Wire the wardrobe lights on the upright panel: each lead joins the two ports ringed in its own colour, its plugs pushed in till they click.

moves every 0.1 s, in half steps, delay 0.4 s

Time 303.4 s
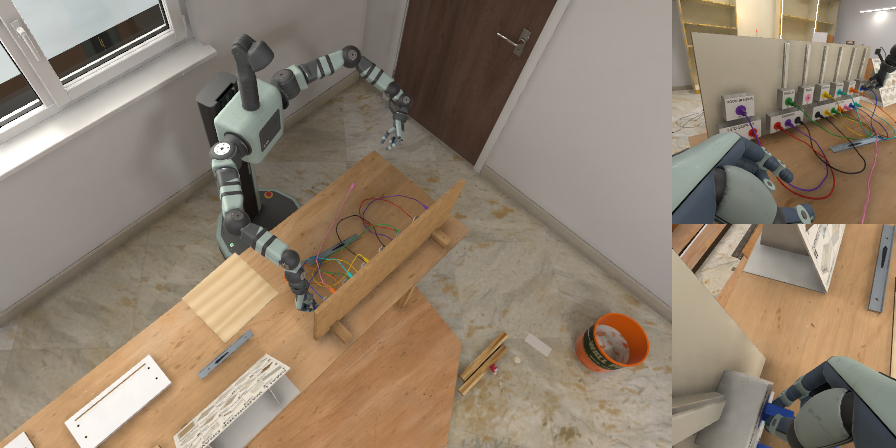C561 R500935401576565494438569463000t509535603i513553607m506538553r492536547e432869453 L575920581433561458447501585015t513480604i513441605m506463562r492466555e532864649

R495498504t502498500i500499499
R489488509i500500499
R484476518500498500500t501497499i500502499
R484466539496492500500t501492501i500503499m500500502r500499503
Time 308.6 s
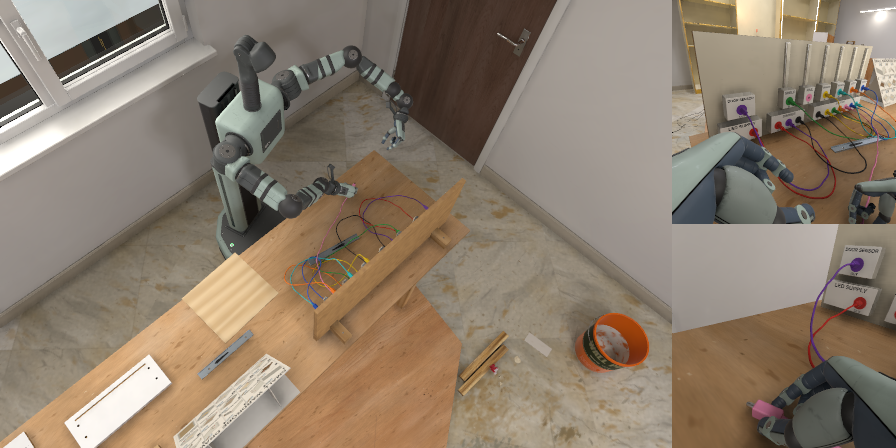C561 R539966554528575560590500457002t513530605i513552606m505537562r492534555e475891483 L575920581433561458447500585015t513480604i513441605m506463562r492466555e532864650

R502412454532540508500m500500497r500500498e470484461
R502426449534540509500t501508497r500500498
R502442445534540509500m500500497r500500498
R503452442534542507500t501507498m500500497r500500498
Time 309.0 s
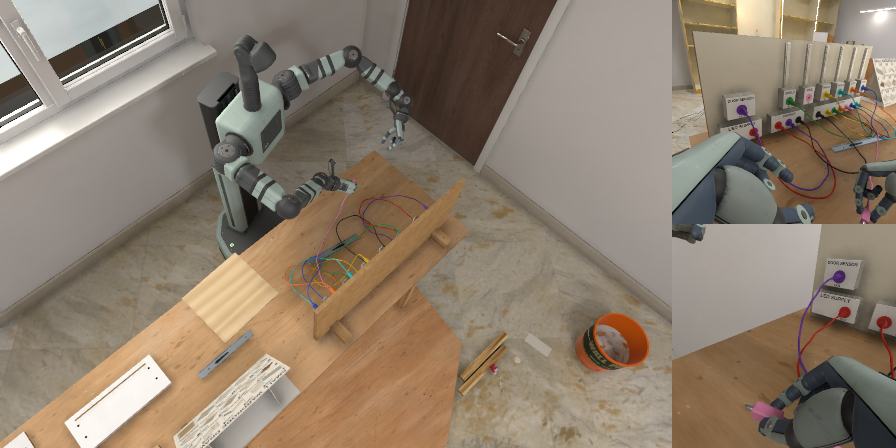C561 R540951551535568564584507446001t513531605i514551606m506537560r492534553e471884476 L575920581433561458447500585015t513480604i513441605m506463562r492466555e532864650

R504462439534542507500r500500498
R504466439534542507500m500500498r500501498
R506472437534540509500
R507478436534540509500
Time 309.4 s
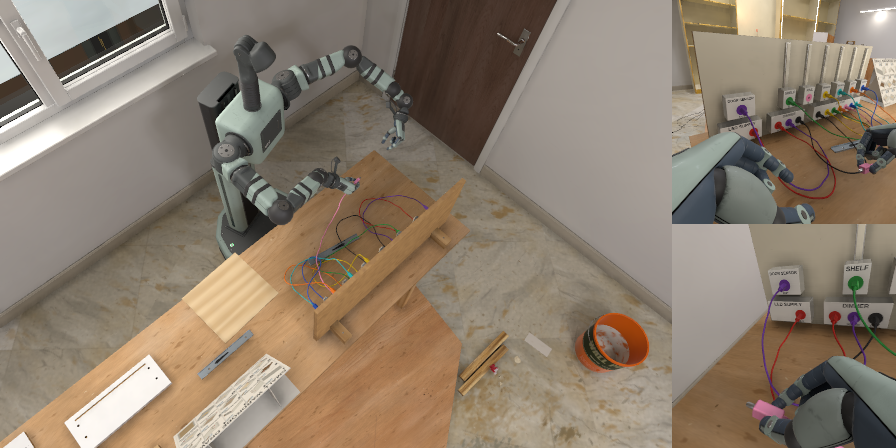C561 R541936540550555566565527429001t513531604i513552605m506537557r492534550e465882470 L575920581433561458447500585015t513480604i513441605m506463562r492466555e532864650

R508484433534542507500
R508486433534542507500
R510490433534542507500e486508488
R510492433534542507500
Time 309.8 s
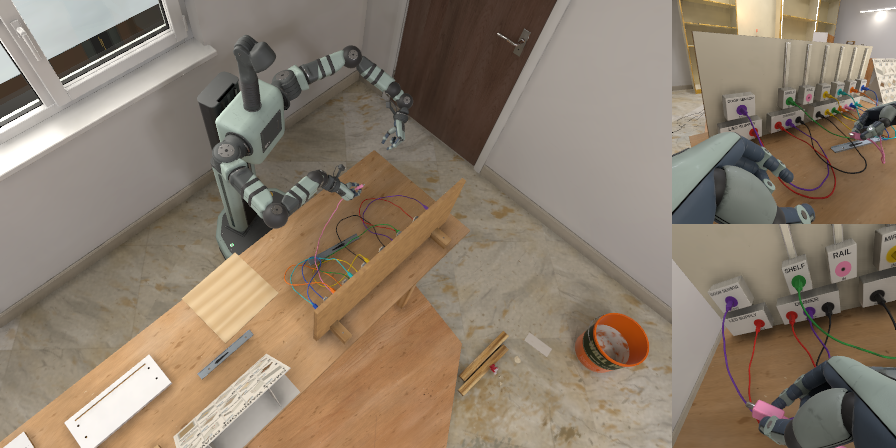C561 R543930527567543561540549422001t513531604i513551605m506537554r492535548e461881466 L575920581433561458447500585015t513480604i513441605m506463562r492466555e532864650

R512498432534542507500
R514498431534542507500
R516502430534540507500
R518504429534540507500
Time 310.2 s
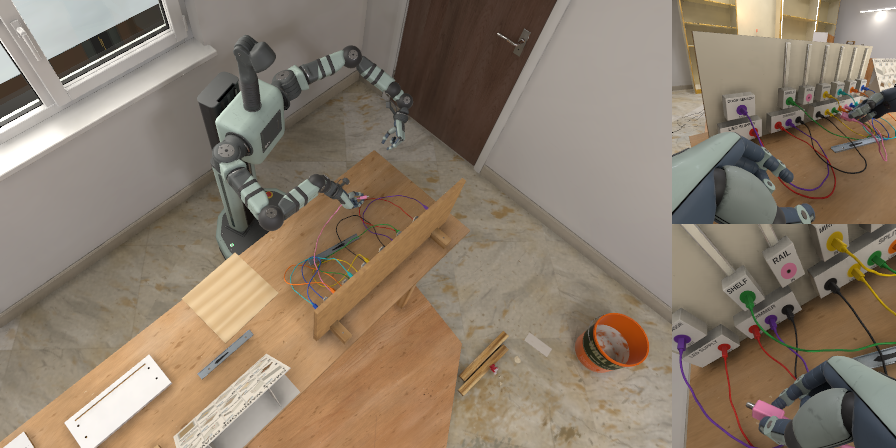C561 R546927512581534547513568428001t513531604i513551605m506537554r492535548e458882464 L575920581433561458447500585015t513480604i513441605m506463562r492466555e532864650

R519510429534540507500
R522512430534542507500
R524516429534542507500
R529518431534540507500
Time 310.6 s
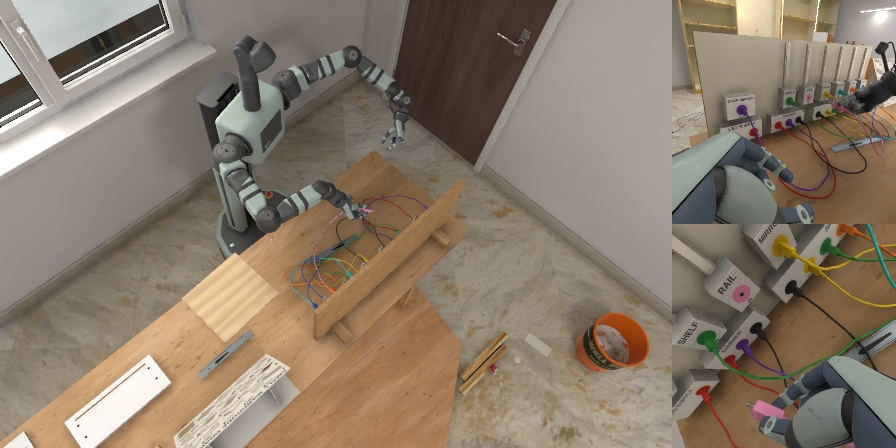C561 R550927497591529529490584447001t513531604i513551605m506537554r492535548e456882463 L575920581433561458447500585015t513480604i513441605m506463562r492466555e532864650

R528522438527530506500
R527520451517520504500t502509497i501491497m500501499r500501499
R520514465507510501500t502508498i501492498
R513510479
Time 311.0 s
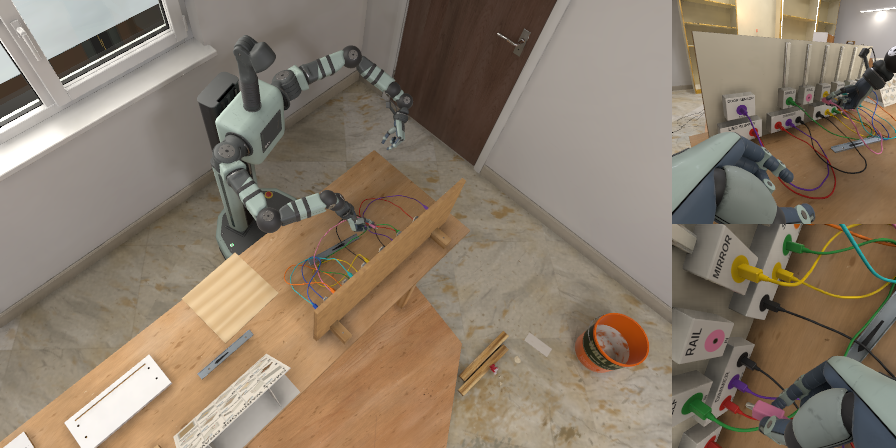C561 R555930482595530508473593475001t513531604i513551605m506537554r492535548e458883465 L575920581433561458447500585015t513480604i513441605m506463562r492466555e532864650

R504504489
hold
R497498499
hold
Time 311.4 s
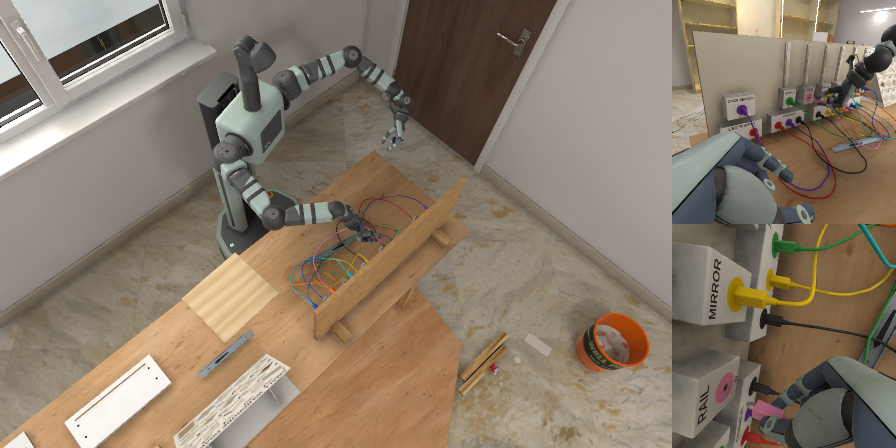C561 R561935472595532499468594489001t514531605i513552605m506538554r492536547e462884467 L575920581433561458447500585015t513480604i513441605m506463562r492466555e532864650

hold
R498500494
R499500487498498496500
R499500483498496496500
R498500486497496497500
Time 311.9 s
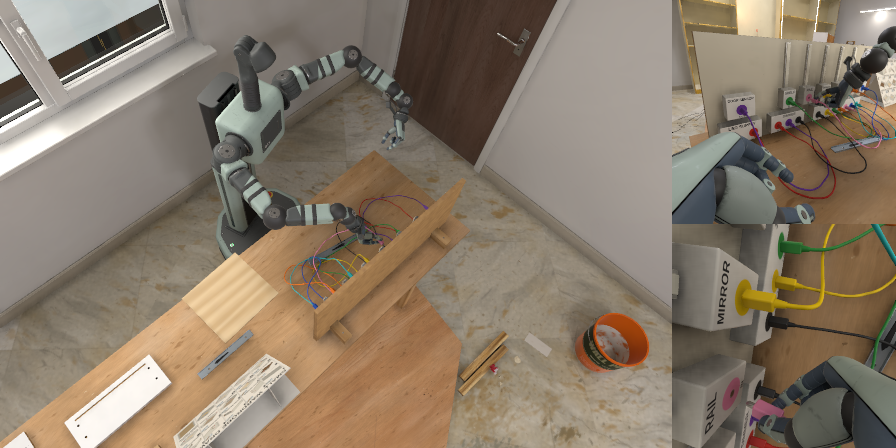C561 R562935471595532499468594488001t514531605i513552606m506538553r492536547e462884468 L575920581433561458447500585015t513480604i513441605m506463562r492466555e532864650

R499498487
R501498493499498498500
R502498495t500507497
R502500495
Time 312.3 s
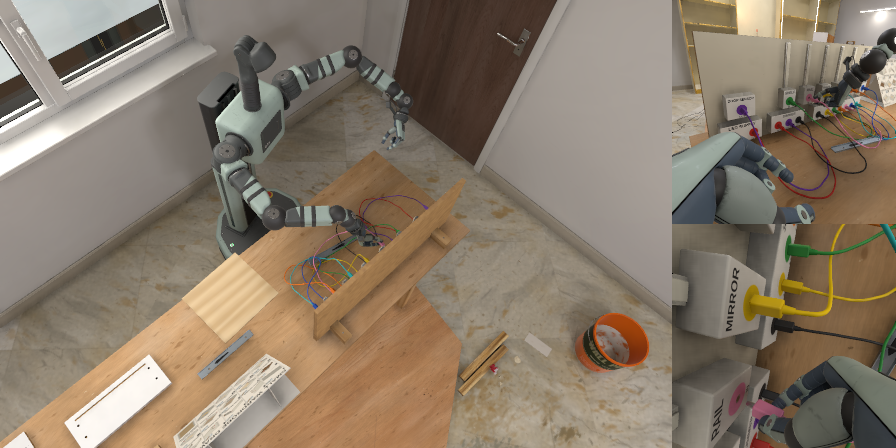C561 R562935468595530501470594486001t514531605i513552606m506538553r492536547e461884467 L575920581433561458447500585015t513480604i513441605m506463562r492466555e532864650

hold
hold
hold
hold
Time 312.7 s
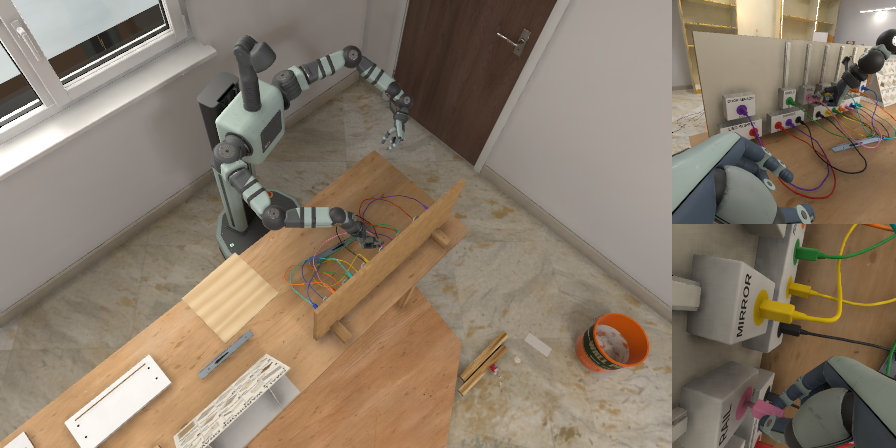C561 R563936467595530501471595486001t514531604i513552606m506538553r492536547e461884467 L575920581433561458447500585015t513480604i513441605m506463562r492466555e532864650

hold
R496496500
hold
hold
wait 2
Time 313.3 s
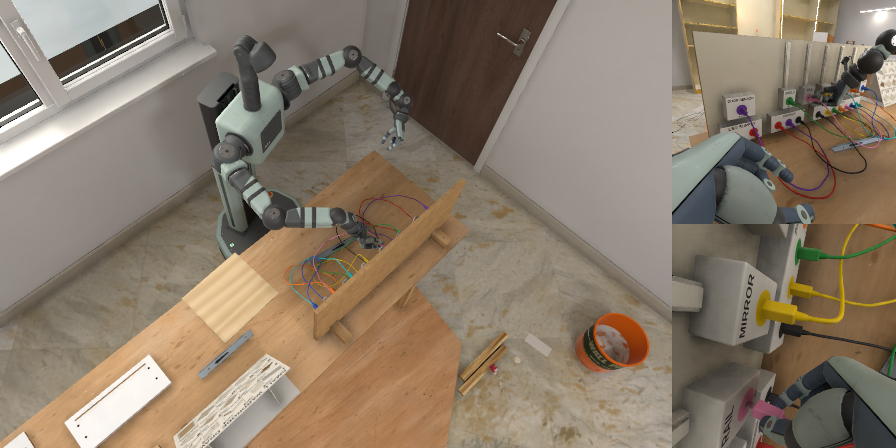C561 R563936467595530501471595486001t514531604i513552606m506538553r492536547e461884467 L575920581433561458447500585015t513480604i513441605m506463562r492466555e532864650

hold
R498500496503500501500t500509497i502489496
hold
R502500495t501510497m500500499
